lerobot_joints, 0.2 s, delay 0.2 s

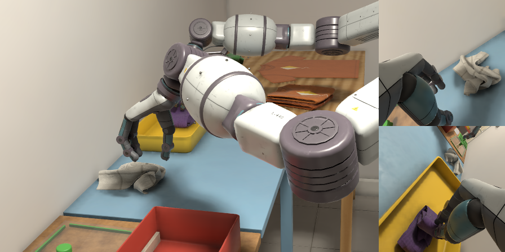R joints 76 55 -40 70 98 -73 -88, 820 -483 78, 31 -4 -95, 14 99 0, 0, tips 21 45 154, 30 64 155, 6 64 154. L joints 92 40 -66 103 45 -76 50, 800 102 137, 0 0 -100, -99 16 0, 51, tips 21 -22 153, 30 -94 155, 6 -94 155. Torso joints 439. Base. Camera 489 1359 645, 16 -93 -33, -99 -14 -6
{"right_j1.pos": 76.4, "right_j2.pos": 54.6, "right_j3.pos": -39.8, "right_j4.pos": 70.0, "right_j5.pos": 98.1, "right_j6.pos": -73.0, "right_j7.pos": -87.6, "right_grip.pos": 0, "right_thumb_x.pos": 20.7, "right_thumb_y.pos": 44.9, "right_thumb_z.pos": 154.2, "right_index_x.pos": 29.7, "right_index_y.pos": 63.7, "right_index_z.pos": 155.2, "right_middle_x.pos": 5.6, "right_middle_y.pos": 64.1, "right_middle_z.pos": 154.0, "left_j1.pos": 91.5, "left_j2.pos": 39.8, "left_j3.pos": -65.9, "left_j4.pos": 103.5, "left_j5.pos": 44.8, "left_j6.pos": -76.1, "left_j7.pos": 49.6, "left_grip.pos": 43, "left_thumb_x.pos": 21.4, "left_thumb_y.pos": -22.2, "left_thumb_z.pos": 153.2, "left_index_x.pos": 29.6, "left_index_y.pos": -93.8, "left_index_z.pos": 155.0, "left_middle_x.pos": 5.9, "left_middle_y.pos": -93.9, "left_middle_z.pos": 154.8, "t1.pos": 439.1, "forward.pos": 0.0, "left.pos": 0.0, "turn_left.pos": 0.0}

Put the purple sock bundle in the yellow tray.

{"right_j1.pos": 75.0, "right_j2.pos": 54.7, "right_j3.pos": -38.8, "right_j4.pos": 65.8, "right_j5.pos": 99.0, "right_j6.pos": -73.5, "right_j7.pos": -92.6, "right_grip.pos": 0, "right_thumb_x.pos": 25.2, "right_thumb_y.pos": 80.1, "right_thumb_z.pos": 139.3, "right_index_x.pos": 28.5, "right_index_y.pos": 41.7, "right_index_z.pos": 144.8, "right_middle_x.pos": 6.7, "right_middle_y.pos": 56.1, "right_middle_z.pos": 149.0, "left_j1.pos": 91.5, "left_j2.pos": 39.9, "left_j3.pos": -65.9, "left_j4.pos": 103.5, "left_j5.pos": 44.8, "left_j6.pos": -76.1, "left_j7.pos": 49.6, "left_grip.pos": 43, "left_thumb_x.pos": 21.5, "left_thumb_y.pos": -21.9, "left_thumb_z.pos": 153.2, "left_index_x.pos": 29.6, "left_index_y.pos": -94.0, "left_index_z.pos": 155.0, "left_middle_x.pos": 5.9, "left_middle_y.pos": -94.0, "left_middle_z.pos": 154.8, "t1.pos": 439.1, "forward.pos": 0.0, "left.pos": 0.0, "turn_left.pos": 0.0}
